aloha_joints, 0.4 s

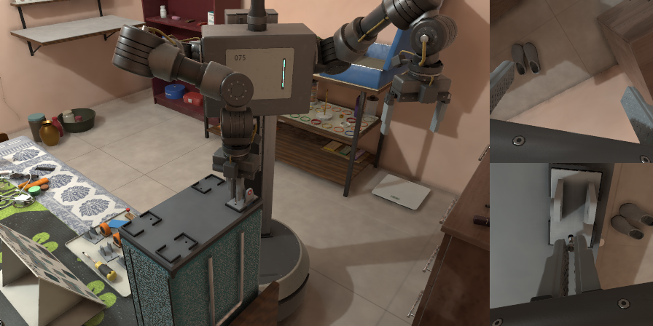R joints 111 14 -113 104 -69 15 -152, 501 -110 922, 1 -1 -100, 48 88 -1, 8. L joints 138 22 -135 83 -74 46 140, 563 289 1129, 0 0 -100, 0 100 0, 110. Torso joints 673. Base. Camera 1321 -181 1518, -85 10 -52, 11 99 1
[2.414, 0.381, -2.353, 1.449, -1.299, 0.806, 2.437, 1.00, 1.936, 0.239, -1.966, 1.819, -1.201, 0.262, -2.657, 0.07, 0.673, 0.000, 0.000, 0.000]

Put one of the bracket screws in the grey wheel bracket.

[2.414, 0.381, -2.354, 1.448, -1.299, 0.806, 2.436, 1.00, 1.905, 0.241, -1.977, 1.816, -1.185, 0.234, -2.661, 0.00, 0.673, 0.000, 0.000, 0.000]
